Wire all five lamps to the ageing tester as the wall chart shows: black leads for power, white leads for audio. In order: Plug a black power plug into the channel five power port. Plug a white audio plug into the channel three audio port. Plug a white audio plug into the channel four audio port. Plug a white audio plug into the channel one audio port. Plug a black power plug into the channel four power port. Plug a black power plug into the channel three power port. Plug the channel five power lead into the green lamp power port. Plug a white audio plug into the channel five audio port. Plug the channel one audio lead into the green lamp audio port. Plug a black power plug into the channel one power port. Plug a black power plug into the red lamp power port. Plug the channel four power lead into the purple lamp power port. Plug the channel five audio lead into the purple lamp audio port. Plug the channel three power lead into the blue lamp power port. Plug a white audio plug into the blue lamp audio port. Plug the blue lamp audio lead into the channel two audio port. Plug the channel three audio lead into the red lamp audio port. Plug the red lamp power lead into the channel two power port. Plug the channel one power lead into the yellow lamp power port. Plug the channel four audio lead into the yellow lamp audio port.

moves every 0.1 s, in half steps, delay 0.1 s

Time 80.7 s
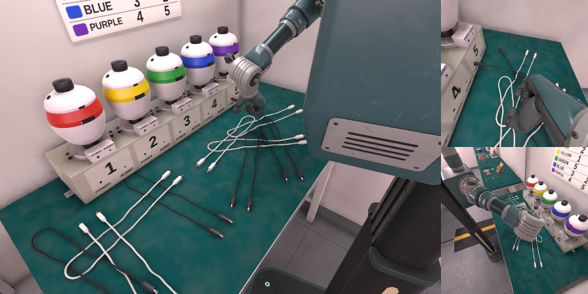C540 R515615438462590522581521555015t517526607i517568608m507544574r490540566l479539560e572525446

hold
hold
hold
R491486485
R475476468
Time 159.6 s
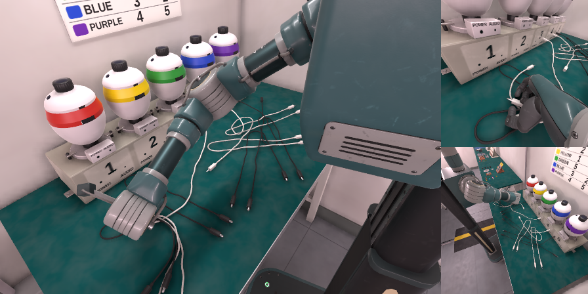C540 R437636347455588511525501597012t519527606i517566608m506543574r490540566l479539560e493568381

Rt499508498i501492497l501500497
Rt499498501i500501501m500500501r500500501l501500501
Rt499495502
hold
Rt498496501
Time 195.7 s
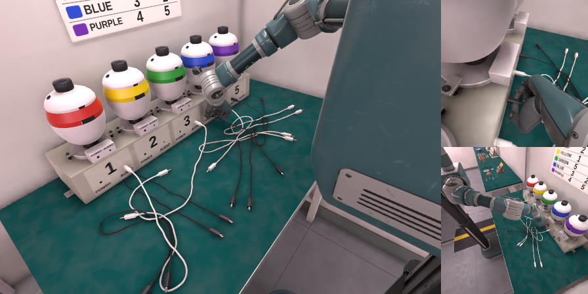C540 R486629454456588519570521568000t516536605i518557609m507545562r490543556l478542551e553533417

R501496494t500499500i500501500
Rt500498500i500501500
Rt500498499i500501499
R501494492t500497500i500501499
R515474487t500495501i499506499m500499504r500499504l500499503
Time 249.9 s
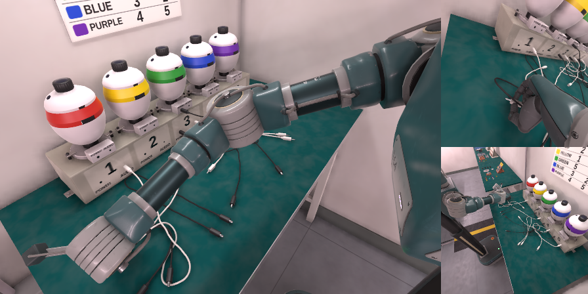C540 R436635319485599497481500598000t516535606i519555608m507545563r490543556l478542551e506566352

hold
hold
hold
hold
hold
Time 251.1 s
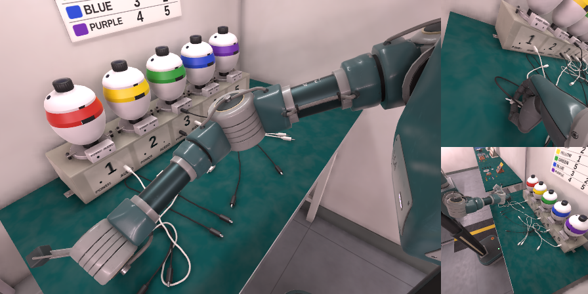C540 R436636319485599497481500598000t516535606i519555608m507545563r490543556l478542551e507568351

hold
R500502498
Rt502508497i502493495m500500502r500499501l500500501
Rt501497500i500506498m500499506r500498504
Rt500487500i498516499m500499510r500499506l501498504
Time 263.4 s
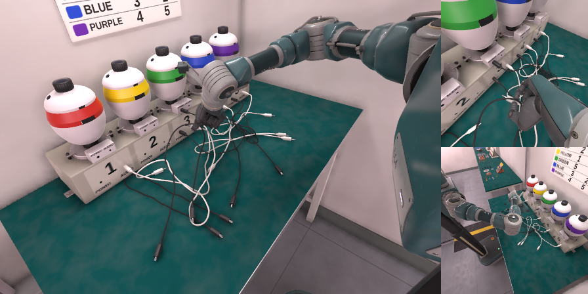C540 R478608405448585493538531587000t518538607i518559608m506546561r490544555l478542550e567549421

R519496591494540505500m500499501r500499500l501499501
R485504572494532503500
R462508548498520502500
R459508532500510502500
R474504519t502514491i503487492m500500501r499500501e478498496
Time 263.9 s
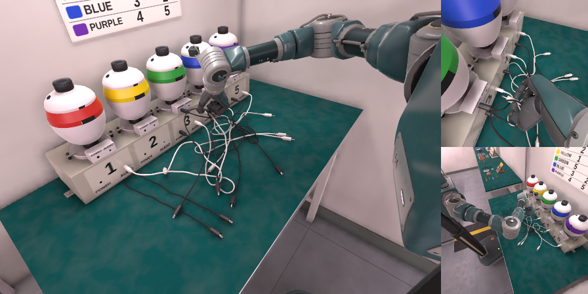C540 R480608426445583505562537569000t517538607i518559608m506545562r490543555l478542550e570549421

Rt502513492i503488493
Ri502488493
hold
hold
R500498498
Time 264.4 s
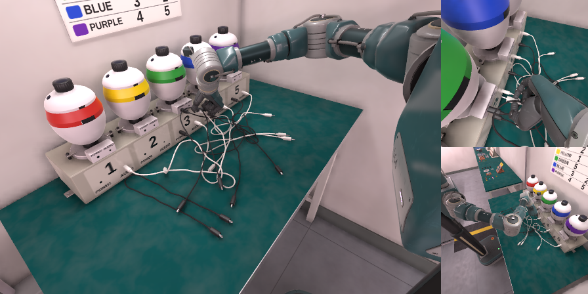C540 R477608429444583506563537568000t517538607i518559609m506545563r489543556l478542551e568549421

hold
hold
hold
hold
R500498498
R493496507
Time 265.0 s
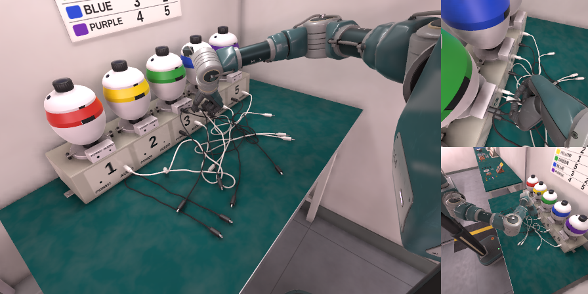C540 R477608429444583506563537568000t517538607i518559609m506545563r489543556l478542551e567549421

R487494513498498498500
R485494513
R489496509
R491498507
R493498507
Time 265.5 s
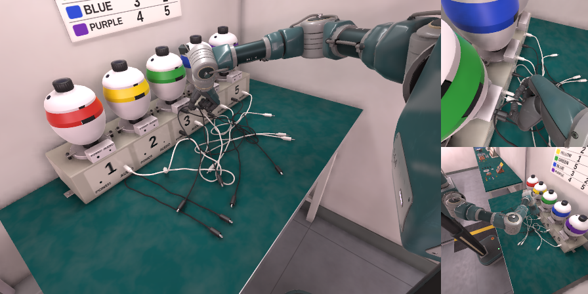C540 R474608432445583504562537568000t517538607i518559609m506545563r489543556l478542551e565548420

hold
hold
Rt503515490i503486491
Rt503517489i503484490
Rt504520487i504482488
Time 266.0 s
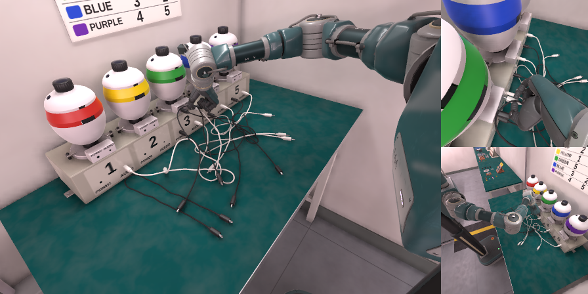C540 R473608433445583505563537568000t517539607i519559609m506545563r489543556l478542551e564548420

Rt504522485i503480486
Rt505524482i504478483
Rt505525481i505477482
R500498498
Rt504521485i504480486m500500499r500500499
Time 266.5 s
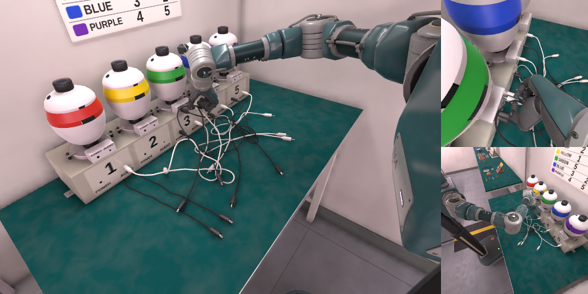C540 R473608433445583505563537568000t516539607i518559608m506545563r489543556l478542551e564548420

Rt503517489i503484490r500501499
Rt503518488i503483489
R494498501t504521486i504480487
R486498505t504523484i504478485m500500501
R483496508t505525481i505477482
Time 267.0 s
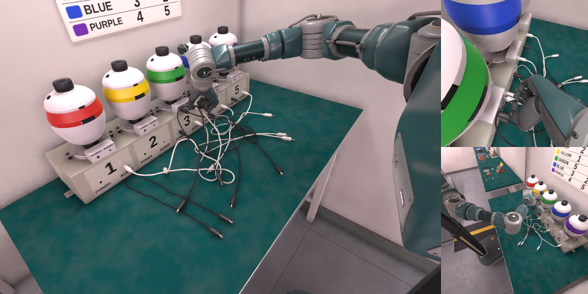C540 R472608433445584505563537568000t516539607i518560609m506545562r490544555l478542551e564549420

R485498507
R487496507r500499500
R487496507
R487496507
hold
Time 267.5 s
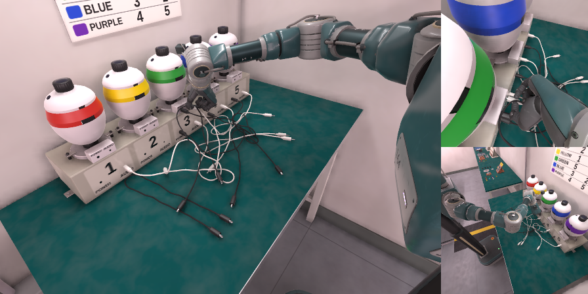C540 R471608434446584505563537568000t515539607i518560609m506545563r490543556l478542551e562549419

hold
R490498501
hold
hold
R498496496t506524482i505477483
R503498494t505516489i504483489m500499503r500499502l500499501
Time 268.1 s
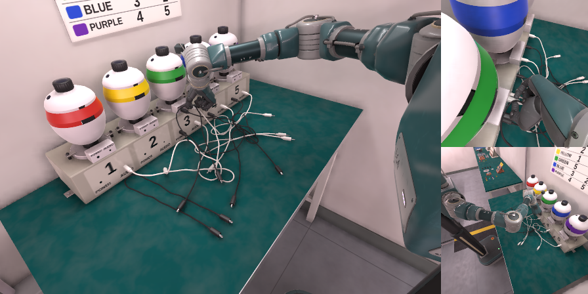C540 R470608435445584505563537568000t515539607i518560609m506545563r490543556l478542551e562549419

R503498494t503502498i501495496m500498507r500499504l501498505
Rt502492500i499504499m500500508r500498508l501497506
Rt502490501i500505499m500500506l501499507
R503494494t501493501i500502500m500500505r500500504
R517476492t501492500i500504500r500500502
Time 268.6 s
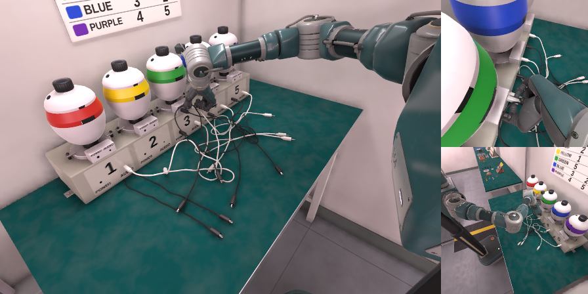C540 R470608434445583505562537569007t517531607i518564608m506544572r490541564l479539558e563549420

R537456486500498500500t500494499r500500502
R561444466502486500500t500494499i499502500
R567450444506472497500
R520472430508458495500t500499500i500499500
R455494426510450495500t500502500
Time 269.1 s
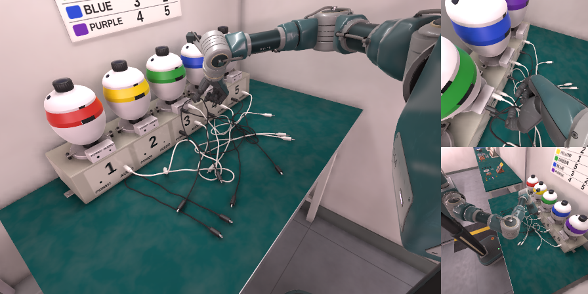C540 R482598427445584500554535577016t518524606i517566608m506543574r490541566l479539559e573545422

R406514437512444495500t500504500
R397522447512442495500t500504500
R410526442512440497500
R431528428512438501500
R458530412514436503500
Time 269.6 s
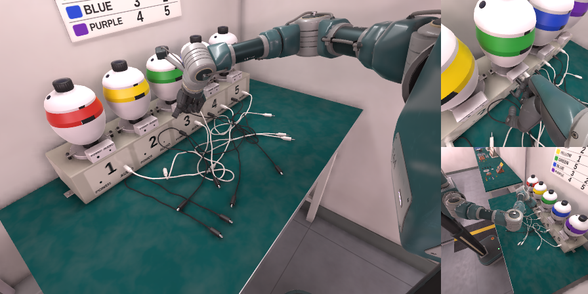C540 R461602411453587483512525596011t518528606i518566608m506543574r490541566l479539559e561547419

R479530404514436505500
R498532396513436505500e502508500
R512532396511436505500
R523528397511436507500
R530528397511438507500
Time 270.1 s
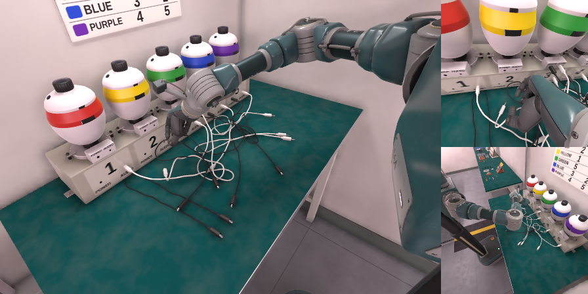C540 R458610386464588469458514590011t518528606i518566608m506543574r490541566l479539559e558549418

R532530395509440509500
R534534392507442509500
R532542395507446509500
R531548401505450508500
R525560423503460508500
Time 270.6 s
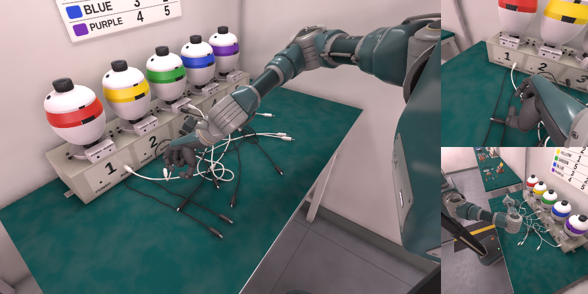C540 R467619360474588461420503560011t518528606i518566608m506543574r490541566l479539559e560555418

R516564452501470506500
R508560477500482504500e499526492
R503546492500492502500e497516494
R502526498
hold
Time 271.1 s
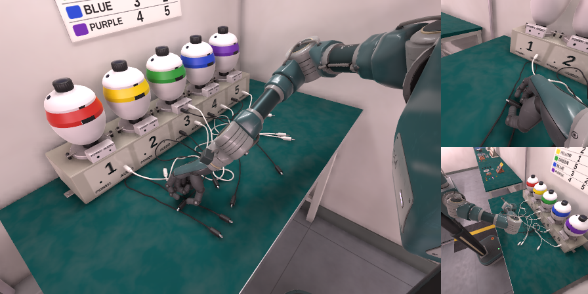C540 R470633352479588457410500543011t518528606i518566608m506543574r490541566l479539559e559562415

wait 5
R500498498
hold
hold
R500500498
hold
hold
R500500500500508500500
R500500502500516500500e508522495
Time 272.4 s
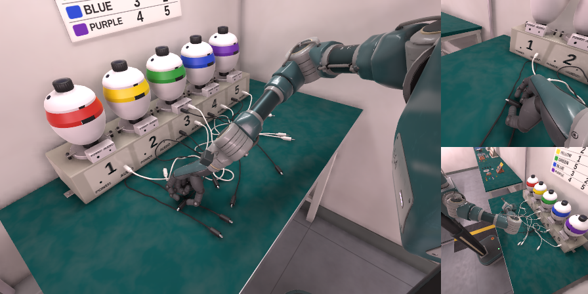C540 R469633352479588457410500543011t518528606i518566608m506543574r490541566l479539559e559562415

R500502500500520500500e525560484
R500504498502518500500e547598469
R500512498e562616456
R497516494e566626436
R500520500t500502500i500496500e569624419
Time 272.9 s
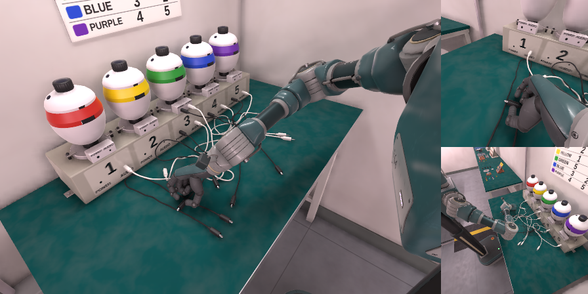C540 R469634353475588461416500555011t518528606i518566608m506543574r490541566l479539559e566579410

R500516502500502502500t500503500i501495500e557602422
R502512504t500503500i501495500e539566442
Rt500503500i501495500e517532468
Rt500503500i500495500
Rt500503500i500495500
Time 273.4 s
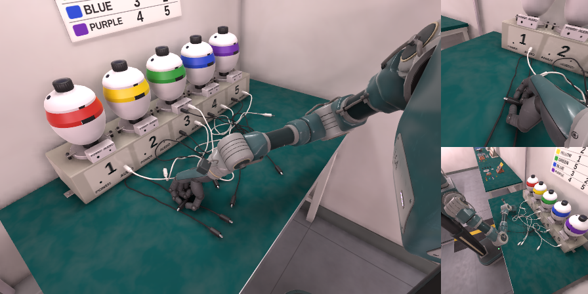C540 R469638353474588461417500555005t518531606i519560608m506543574r490541566l479539559e578600394

Rt500501500i500497500
Rt500502498i500497498
R502498500t501506496i502494495m500500497r500500497l500500498
R509494509t501511494i502490493
R516488519t501510495i502491495m500500497r500500497l501500497
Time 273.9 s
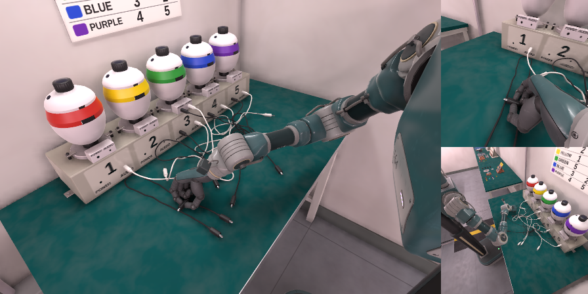C540 R469638353474588461417500555001t518533606i519556607m507543573r490541565l479539559e578600394

R523488528t501511495i502490496m500500497r500500497
R521490528m500500497l501501498
R514488519t501511494i501489495m500500497r500500497l500500498
R505478506
R500454498m500500497r500501497l500500498
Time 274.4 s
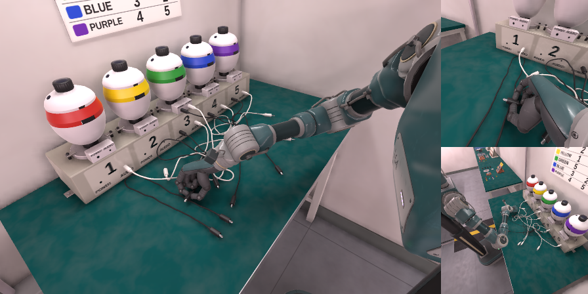C540 R473635360474588461417500556001t518534607i520555608m507543568r490541561l479540555e583596399

R502442498
R502456498i501490494m500500497r500501498l500501498
hold
Rm500501498r500501498l500501498
hold
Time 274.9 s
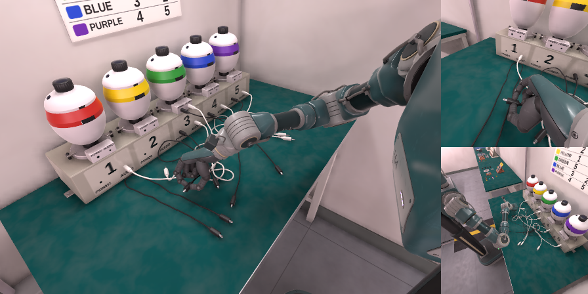C540 R473626360474588461417500555001t518534607i521555608m507543564r490542557l478541552e581593401

hold
hold
B503499506
B509497521
B517495541
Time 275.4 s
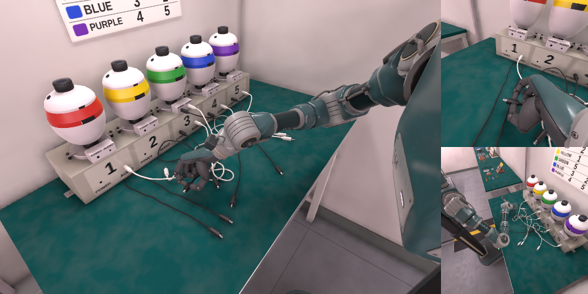C540 R473626359474588461417500555001t517534607i521555608m507544563r490542556l478541551e581593402

B525493557
Rt503512493m500501500r499501500l500501500 B529492566
B530492568
B526493562
B521494549
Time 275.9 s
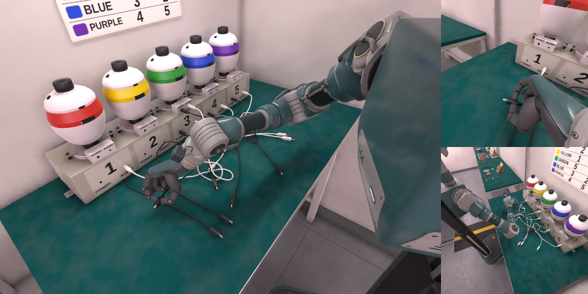C540 R453626346482588457408500539001t518534607i521555608m507545563r490543556l478542551e551593407

B513496530
hold
hold
hold
hold
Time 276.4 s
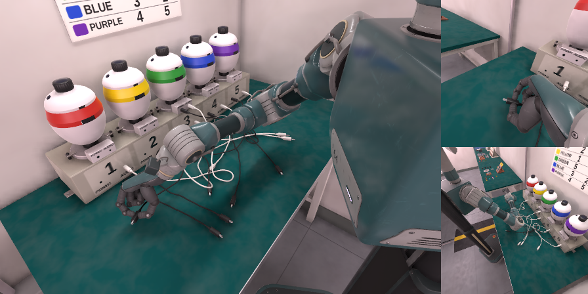C540 R444626337486588455404500530002t518534607i521555608m507545563r489543556l478542551e536593408

hold
hold
hold
hold
R496476502t503515491i500488492
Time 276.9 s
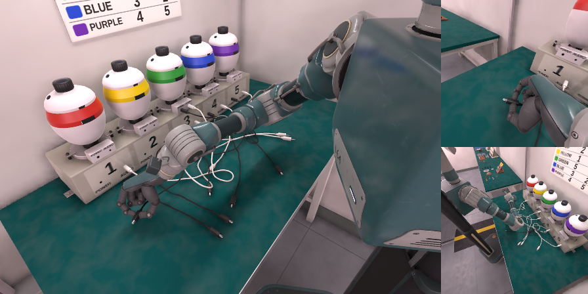C540 R444626337486588455405500530002t518534607i521555608m507545563r489543556l478542551e536593408

R491456509500504500500t504522485i502481486
R480458520500522500500t505524483i503479484
R474480525502542498500t505526482i505478484
R476494518502546496500t503524484i504480487e470508479
R485500509502540496500t503526482i505478485e445456515
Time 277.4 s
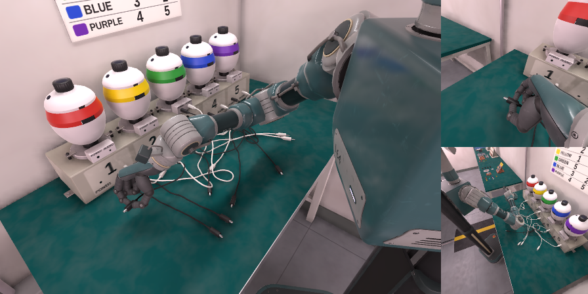C540 R440620341480588457410500543001t519534607i519555608m507545563r489543556l478542551e533593407

R491502509502536498500t504524483i505480486e429412541
R491502515502536498500t503521485i504482488m500500499e429410535
R489504513500546496500t503523483i504481486e430438505
R487504513500560496500t503526481i505479484e431472474
R485504511500572496500e431494452
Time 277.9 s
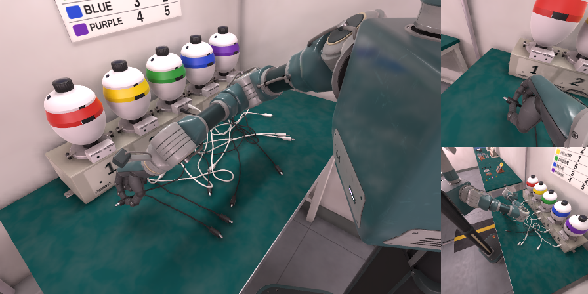C540 R436621345468589468433503575001t519534607i519555608m507545562r489543556l478542551e514578409

R483506510497574494500i505478484e429494444
R483508510497576494500e427484445
R483508510498576496500e426474443
R483508510498574496500e430470442
R483508510498574496500e436468442
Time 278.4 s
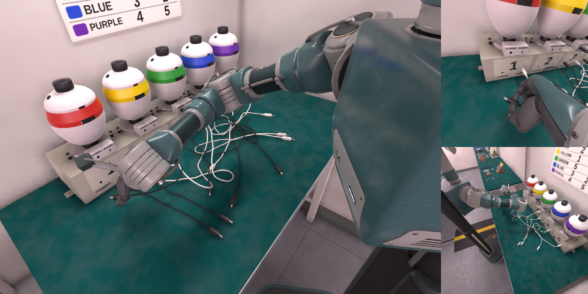C540 R431623349457590491491506599001t519534607i519555608m507545562r489543556l478542551e497574395

R481510510498574496500e442468441
R481512510496574498500e448468441
R481514510496572498500e455468444
R479514512496570498500e459466446
R479512512496562500500e463466449
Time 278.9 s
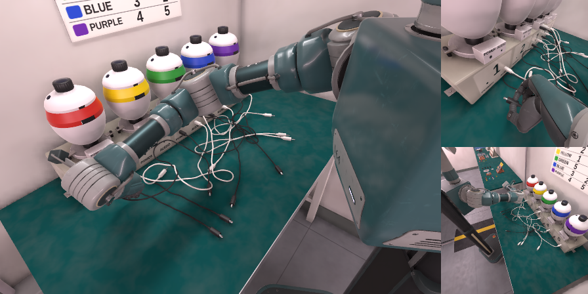C540 R427626353460591512546509588000t519534607i519555608m507545562r489543556l478542551e486567384

R479510514496550500500e470468457
R479506516498534500500e479470468
R478504518498518500500e484480475
R483502512e493494485
hold
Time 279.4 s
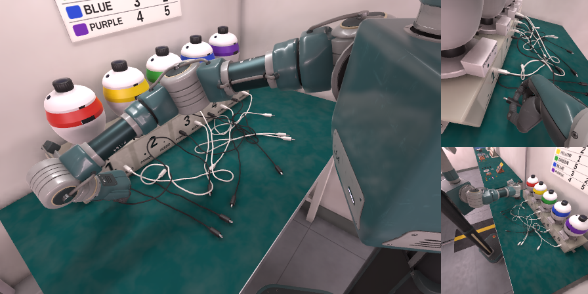C540 R421628357467591524576510564000t519535607i519555608m507545562r489543556l478542551e480560374

hold
hold
hold
hold
hold
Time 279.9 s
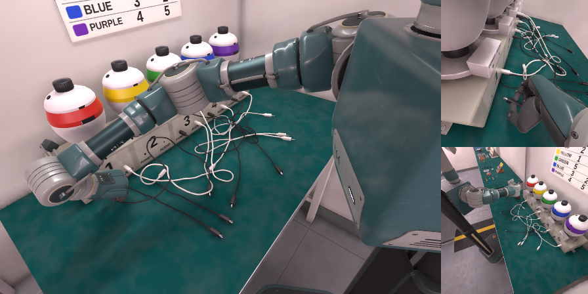C540 R420629358467591524576510564000t519535607i519555608m507545562r489543556l478542551e480560374

R504500500
hold
hold
R502498498
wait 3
R504500500502482502500
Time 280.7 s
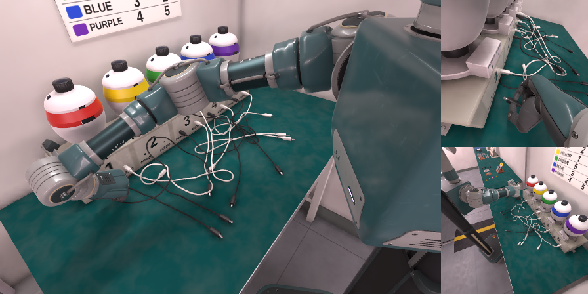C540 R420629358467591524576510564000t519535607i519555608m507545562r489543556l478542551e480560374

R506500501502466502500
R506500501502470502500
hold
hold
R502498498500500500500
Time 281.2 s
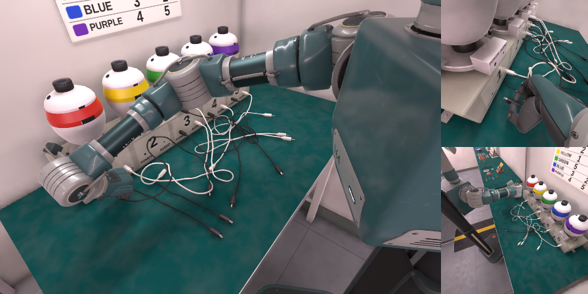C540 R421629358463591519564510576000t519535607i519555608m507545562r489543556l478542551e481559379

R502498498
hold
Rt502525480
hold
hold
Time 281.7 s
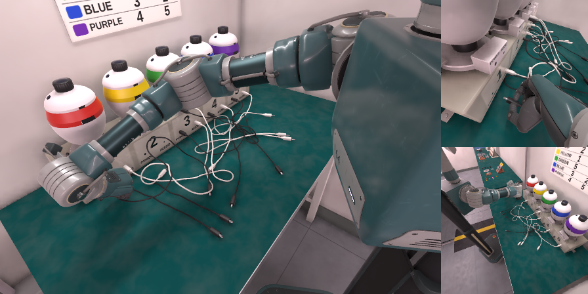C540 R421629358463591519564511576000t519534607i519555608m507545562r489543556l478542551e481559379

hold
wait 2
R493498507
R481498516500502500500
R478498518
R481498514
